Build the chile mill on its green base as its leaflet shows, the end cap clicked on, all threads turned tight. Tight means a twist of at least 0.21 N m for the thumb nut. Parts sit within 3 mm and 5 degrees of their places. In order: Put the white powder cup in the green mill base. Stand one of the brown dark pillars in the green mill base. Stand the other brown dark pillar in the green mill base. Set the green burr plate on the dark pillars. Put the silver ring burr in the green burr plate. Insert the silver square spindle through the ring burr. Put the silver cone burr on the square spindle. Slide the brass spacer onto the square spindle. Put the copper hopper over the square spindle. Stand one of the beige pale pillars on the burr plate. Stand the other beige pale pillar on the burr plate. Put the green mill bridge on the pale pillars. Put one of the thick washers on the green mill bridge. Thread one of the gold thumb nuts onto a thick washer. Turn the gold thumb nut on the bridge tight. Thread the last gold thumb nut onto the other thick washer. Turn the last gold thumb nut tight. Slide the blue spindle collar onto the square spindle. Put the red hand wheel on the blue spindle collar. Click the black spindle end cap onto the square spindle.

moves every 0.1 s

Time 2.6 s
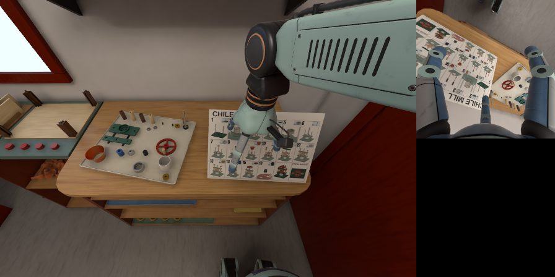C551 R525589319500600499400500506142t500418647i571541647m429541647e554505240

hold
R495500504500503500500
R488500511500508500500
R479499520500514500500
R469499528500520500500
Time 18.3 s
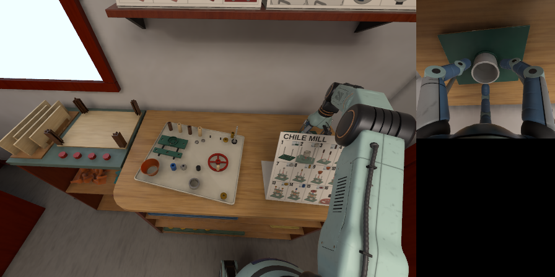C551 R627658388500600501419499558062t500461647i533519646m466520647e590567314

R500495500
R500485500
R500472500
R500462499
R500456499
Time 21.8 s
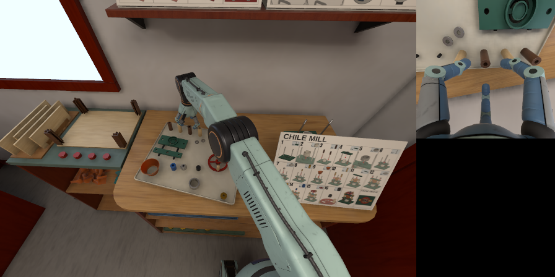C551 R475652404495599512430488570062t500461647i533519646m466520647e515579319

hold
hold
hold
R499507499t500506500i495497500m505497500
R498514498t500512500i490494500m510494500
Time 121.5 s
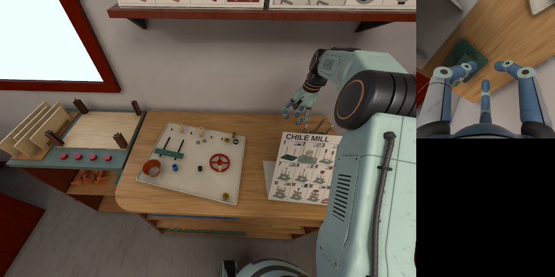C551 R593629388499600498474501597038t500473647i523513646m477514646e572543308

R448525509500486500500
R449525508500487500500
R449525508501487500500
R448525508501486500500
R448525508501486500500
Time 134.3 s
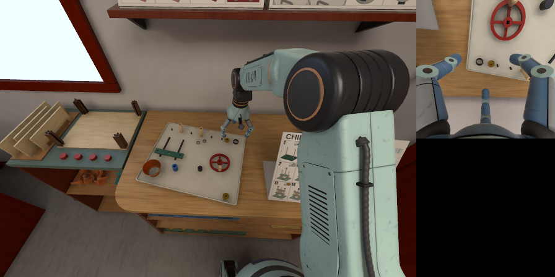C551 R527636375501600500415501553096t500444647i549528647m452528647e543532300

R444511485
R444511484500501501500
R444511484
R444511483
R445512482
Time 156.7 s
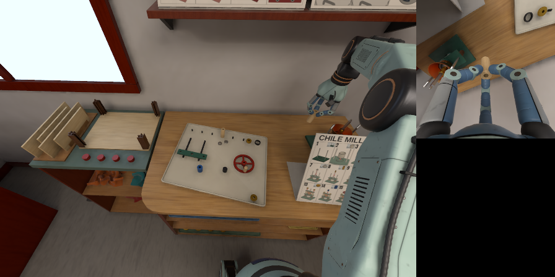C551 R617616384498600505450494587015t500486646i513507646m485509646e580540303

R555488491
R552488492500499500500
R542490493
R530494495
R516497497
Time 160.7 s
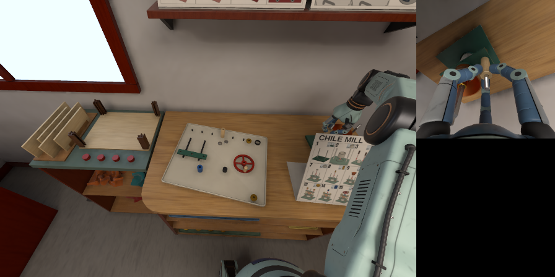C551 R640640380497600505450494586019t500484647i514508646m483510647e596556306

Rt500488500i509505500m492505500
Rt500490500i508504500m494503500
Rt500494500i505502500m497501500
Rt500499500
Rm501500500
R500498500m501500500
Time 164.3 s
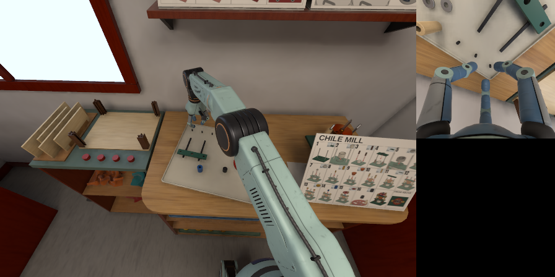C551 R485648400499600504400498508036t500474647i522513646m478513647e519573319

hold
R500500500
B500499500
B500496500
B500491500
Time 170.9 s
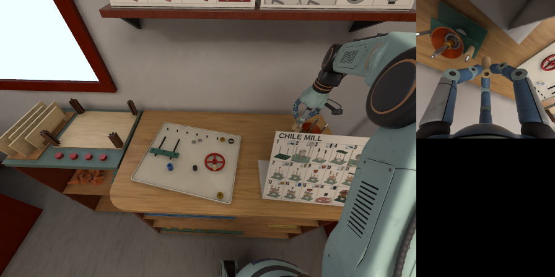C551 R598617376497600504400497501015t500485646i515509646m487508646e570529295

R558484489500499499500
R558485494
R557487501500499500500
R552492514
R544497525
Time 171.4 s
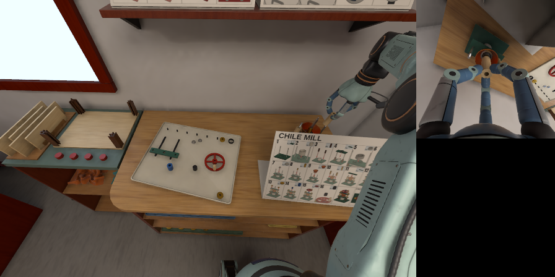C551 R628611377496600504400496500015t500485646i515509646m487508646e585538298

R531500525500499499500i483490490m515494492
R519502518
R509501509
R502501503
Rt501507497i488494494m510496496
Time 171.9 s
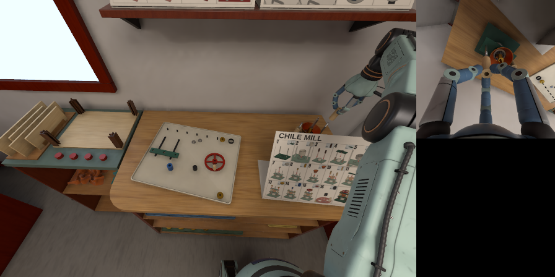C551 R636611384497600504400497499015t500485646i515508646m487508646e593554306

hold
Rm510496495
hold
R500502501499500500500
R500505502498501500500
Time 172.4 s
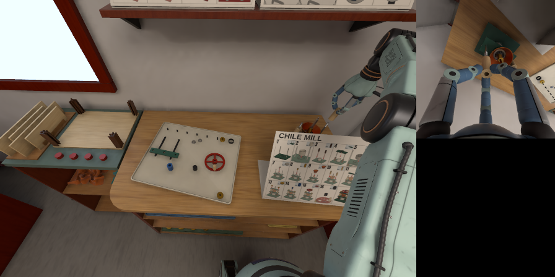C551 R636612384497600503400497499016t500485646i515509646m487508646e593554307

R500508502497501500500
R500509501
R500507500
R500502500
hold
hold
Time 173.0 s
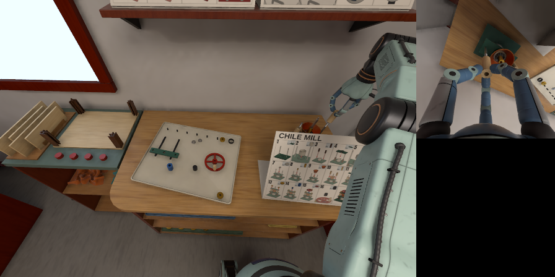C551 R636615384497600501400497500016t500485646i515509646m487508646e594558308

R500502500500499499500
R500504500
R499505500
R500506501499500500500
R500507500
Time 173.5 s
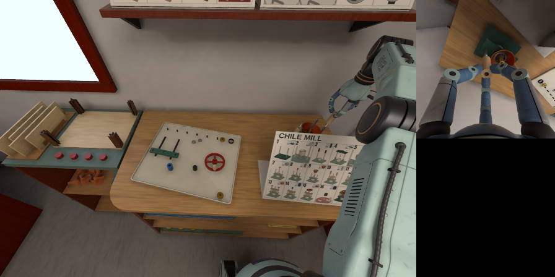C551 R636617384498600501400498499016t500485646i515509646m487508646e594558309

R500509500
R500513500
R500520500t501507496i487493493
R500526500
R500528500
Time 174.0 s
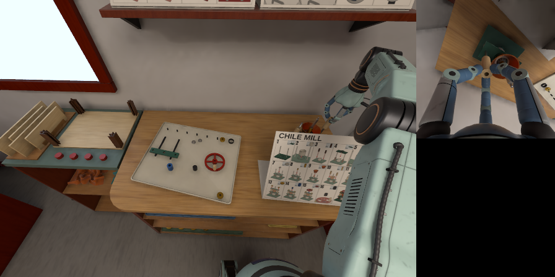C551 R636626384498600500400498499016t500485646i515509646m487508646e594558309

R500528500
R500527500
R500523501
R500517500
R500508500
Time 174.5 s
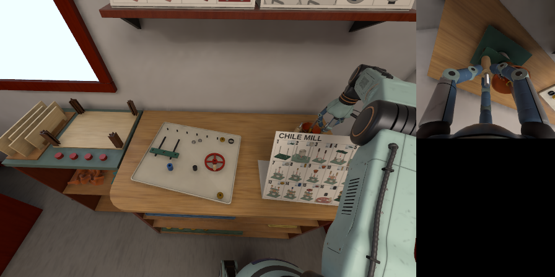C551 R636640384498600500400498499015t500485646i515509646m487508646e594561310

hold
Rt501509496i486492492m512495494
Rt501510495i484491491m513495493
Rt501508497i488493494m511496495
Rt500503499i496498498m504499499
Rt500499500i501501500m499501500
Rt500497500i503502500m497502500
Rt500495500i504502500m495503500
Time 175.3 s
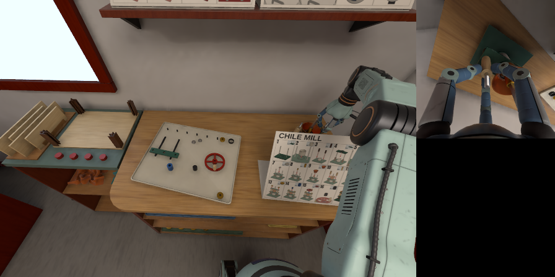C551 R636640384498600501400498499019t500483646i517510646m486509646e594561310

R500501500t500484500i512507500m486508500
Rt500487500i510506500m488506500
Rt500491500i507504500
hold
hold
R500498500
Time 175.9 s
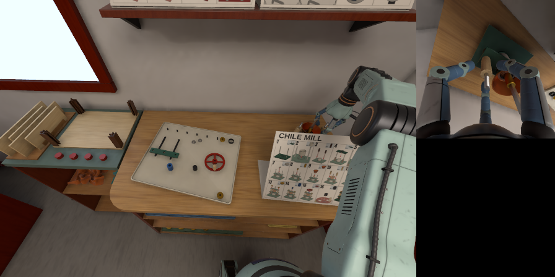C551 R636640384498600500400498499046t500469646i527516646m473516646e594561310

R500490500
R499479500
R496466499500501500500
R489458498500503500500
R472462496500508500500
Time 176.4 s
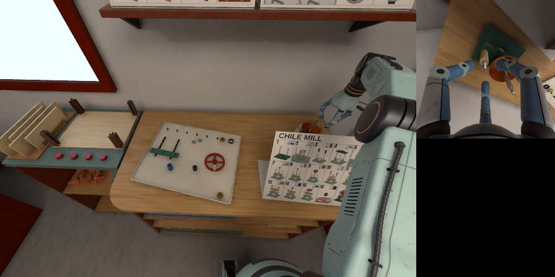C551 R633627384498600501400498501047t500469646i527516646m473516646e592555308

R454473494500513500500
R444485494500515500500
R442494493499516500500
R441499493499516501500
R441500493500516501500
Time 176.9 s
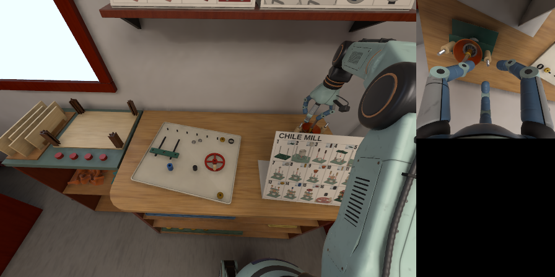C551 R604619380499600501404499528047t500469646i527516646m473516646e575536301

R441500493500516501500
R440500493499517501500
R440501494499517501500
R441501494500516501500
R441502494500516500500
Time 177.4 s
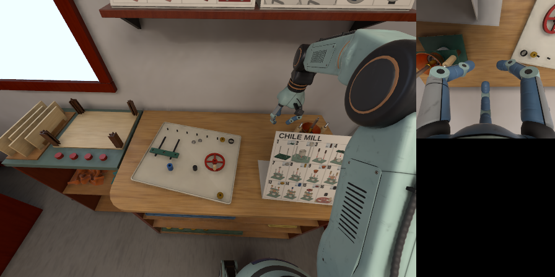C551 R575619377499600501416499554047t500469646i527516646m473516646e561527295

R441504493500517500500
R441506494500517501500
R441507495499516501500
R441509495499516501500
R442511496500516501500
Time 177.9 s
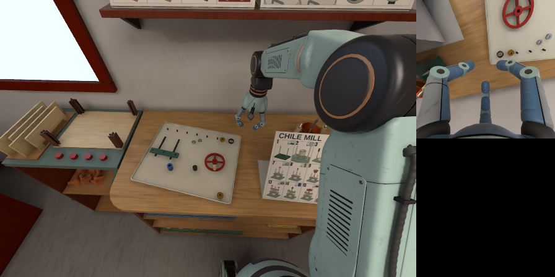C551 R539622373500600500439500579047t500469646i527516646m473516646e548525293

R443512496500516501500
R442514497500516501500
R442516498500516501500
R443519498500516501500
R444521498500516501500
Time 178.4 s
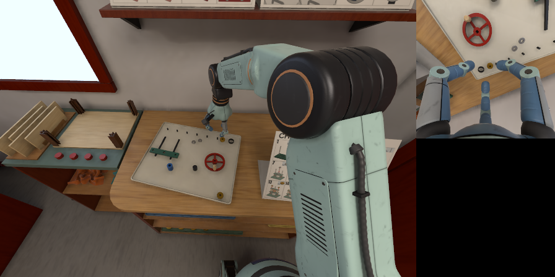C551 R508631372500600500466500594047t500469646i527516646m473516646e534531297

R445522498500515501500
R445524499500515501500
R446526500500515501500
R447528501500515501500
R448528501501514501500
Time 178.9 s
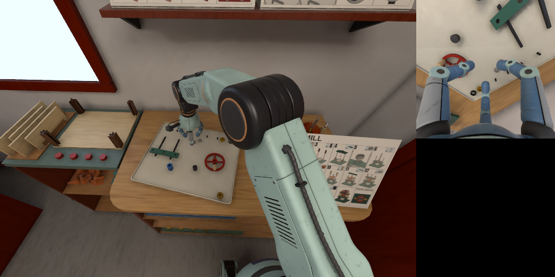C551 R478644371500600500494500600047t500469646i527516646m473516646e518544303

R448528500501514501500
R449527500500514500500
R452526501500514500500
R456524501500512501500
R467518500501509501500
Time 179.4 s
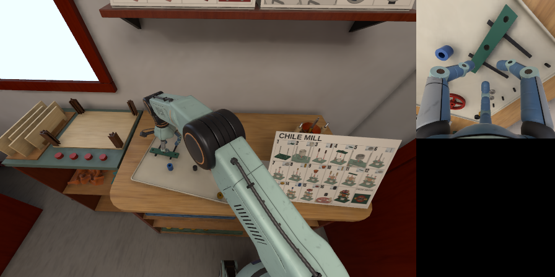C551 R451659371501600500519500598047t500469646i527516646m473516646e501567307

R479513500501506501500
R490507500
R497502500
R500499500500500500500
hold
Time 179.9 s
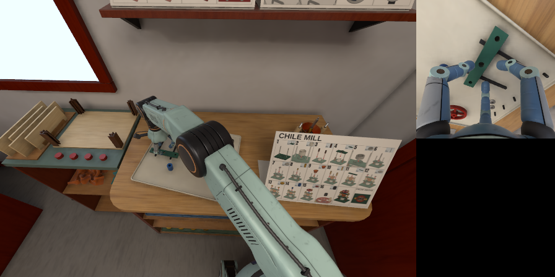C551 R445662371500600500525500597047t500469646i527516646m473516646e498573307

R500500500
R500501500
R500508500
R500515499
R500515499
R500513500
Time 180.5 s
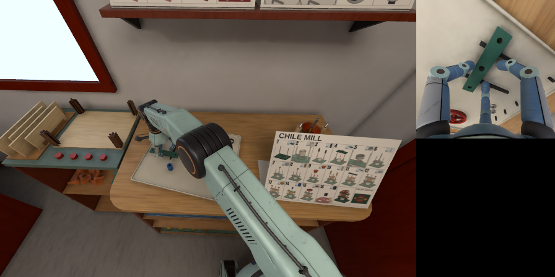C551 R445667371500600500525500597047t500469646i527516646m473516646e497576307

R500508500
hold
hold
Rt500505500i495498500m504498500
Rt500501500i499500500m501500500
Rt500504499i495497498m506497498
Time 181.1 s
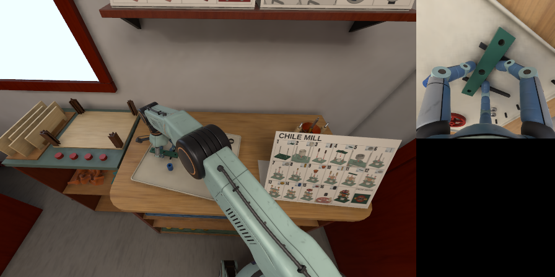C551 R445669371500600500525500597042t500471646i525515646m474515646e497577308

Rt500507498i491494497m510494497
Rt500508497i489494496m511494496
Rt500508498
Rt500509497i495495498m504495498
Ri498495499
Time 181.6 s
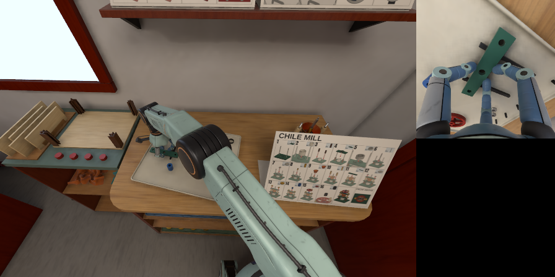C551 R445669371500600500525500597030t500473646i517513644m483513644e497577308

R501498500t500509497i499494499m501494499
R505492500
R512484501500499500500
R526477502
R539473503500498500500t500508497i496495498m505495498
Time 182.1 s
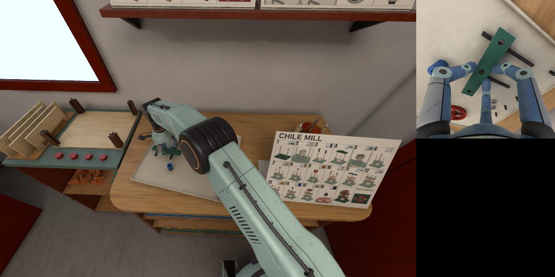C551 R449664371500600500524500597031t500473646i517512644m482512644e501568307

R548472503
R553472503500498500500
R554473503499498500500
R553473503499498499500m502495498
R553473503500498499500
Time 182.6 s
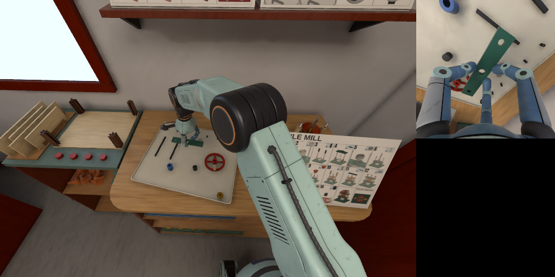C551 R479648373499600500520500598030t500473646i517512644m484512644e518546305

R553473503500498499500
R553473503499498500500
R554474503499497500500
R554475504500497499500
R554476504500498499500
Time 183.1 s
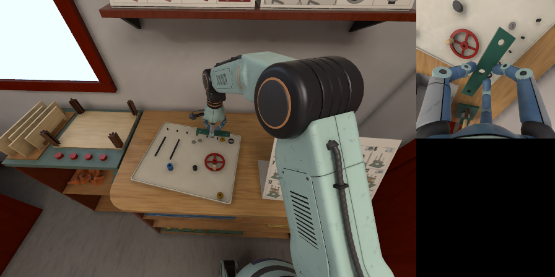C551 R508634375499600501515500599030t500473646i517512644m484512644e534533300

R554477504500498499500
R555479504500498499500
R556481504500498499500
R557482505500498499500
R557484505499498500500
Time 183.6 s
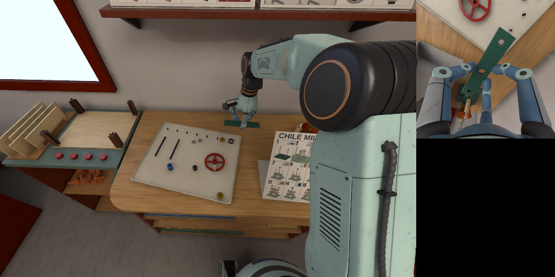C551 R538623377499600501511499599030t500473646i517512644m484512644e547527296

R558486505499498500500
R557489505500497499500
R558490506
R558493506500498499500
R559496507500497499500
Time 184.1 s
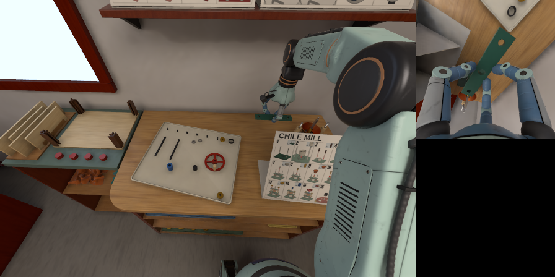C551 R570617380499600500507500600030t500473646i517512644m484512644e560529297

R559498507500497499500
R559499507500498500500
R558499507500498500500
R558500506500498499500
R554501506500498499500
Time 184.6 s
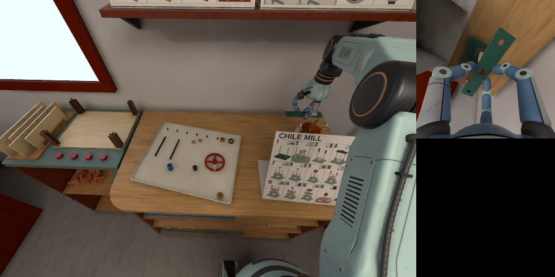C551 R603616384499600500502500600030t500473646i517512644m484512644e575538303

R549501505500498499500
R537501504
R524501503501499499500
R511501501
R503500500500500500500
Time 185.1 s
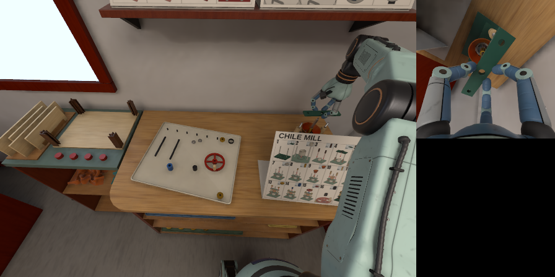C551 R620617386499600501500499600030t500473646i517512644m484512644e584547306

hold
hold
hold
hold
R499499500
R499499501
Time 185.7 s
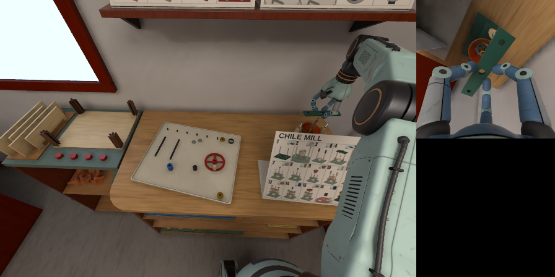C551 R620616386499600500500500600030t500473646i517512644m484512644e584548307

hold
hold
hold
R499504499498499500500
R499508499497499501500
R499511499498499501500
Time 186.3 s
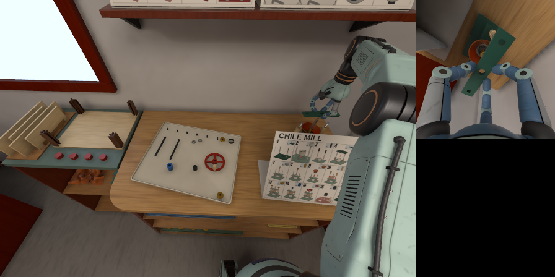C551 R620618386499600498499502600030t500473646i517512644m484512644e585550308

R500511500
R500510500
R500509500
R500505500
hold
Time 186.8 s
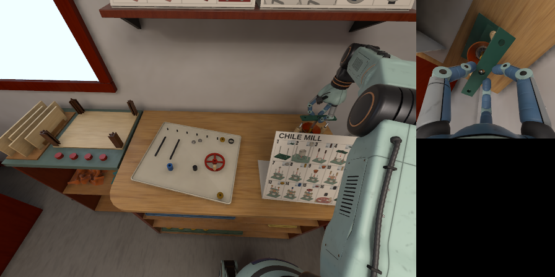C551 R620623386498600498498502600030t500473646i517512644m484512644e585551308

hold
R500501499
R501502499499501500500
R501503500
R500504500
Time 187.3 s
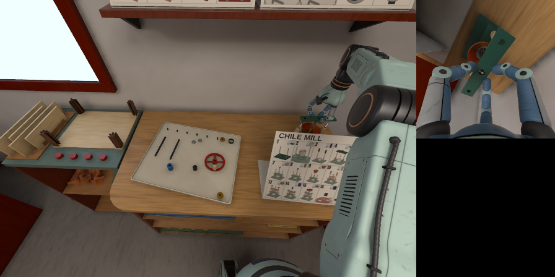C551 R620624385498600497499503600030t500473646i517512644m484512644e585551309

R500504500
R500504500
R500505500
R500506499
R500506499
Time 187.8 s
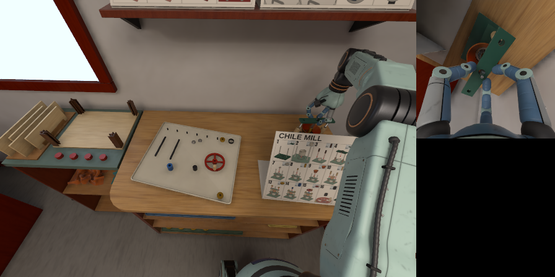C551 R620627385498600497499503600030t500473646i517512644m484512644e585552309

R501505500
R501504500
R500504500
R500504500
R500505500
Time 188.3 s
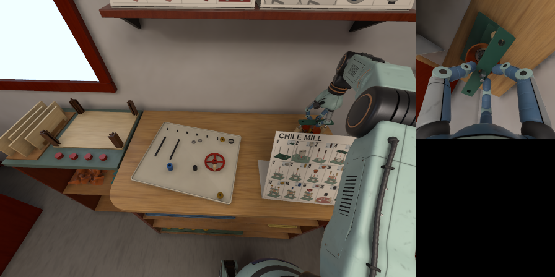C551 R620630385498600497499503600030t500473646i517512644m484512644e585552309

R500506500
R500508500
R499510500
R499511500
R500510500
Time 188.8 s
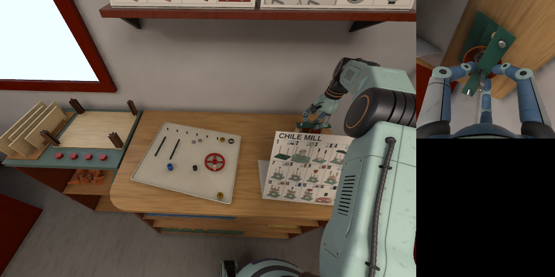C551 R620634385498600497499503600030t500473646i517512644m484512644e585553310

R500508500
R500506499
R500504500
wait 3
Rt500504499i498498499m502498499
Rt500499500i499500500m501500500
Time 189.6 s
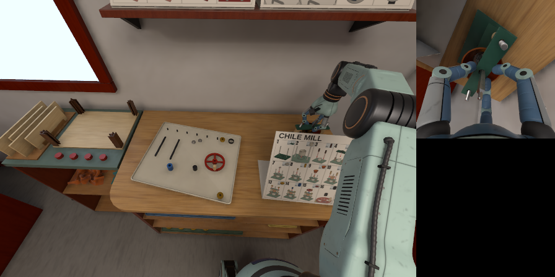C551 R620637385499600497499503600030t500472646i516513644m484513644e586554310

Rt500498500i502501500m498501500
Rt500496500i504502500m496502500
Rt500496500i505502500m495502500
hold
Rt500499500i506502502m494502502
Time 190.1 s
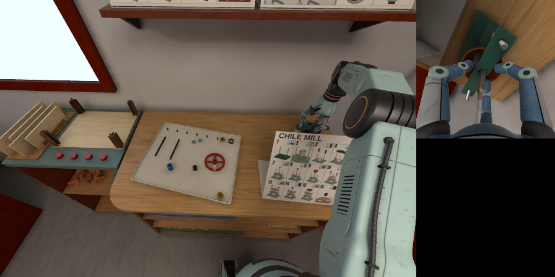C551 R620637385499600497499503600040t500467646i521515644m479515644e586554310

Ri507502502m493502502
R500494500
R500482499i504501501m496501501
R500473499m497500501
R500472500i502500501m498500501
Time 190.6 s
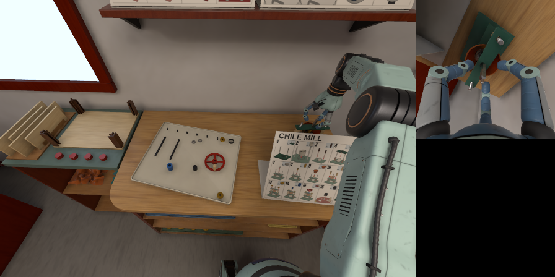C551 R620629385499600497499503600049t500467646i528517646m472516646e585552309

R500480500t500499500
R500491500i501500500
hold
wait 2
Rt500493503i506504502m494504502
Rt500478505i520511504m480511504
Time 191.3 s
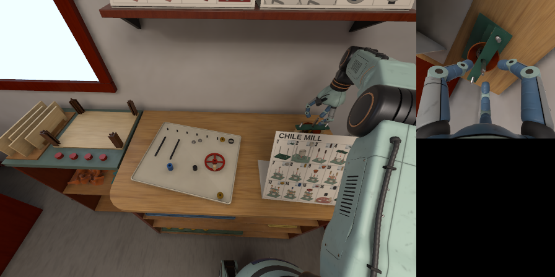C551 R620625385499600497499503600053t500465647i530517647m470517647e585551309

Rt500464503i533519502m467519502
Rt500460497i535520498m465520498
Rt500474496
Rt500487496m488507496
hold
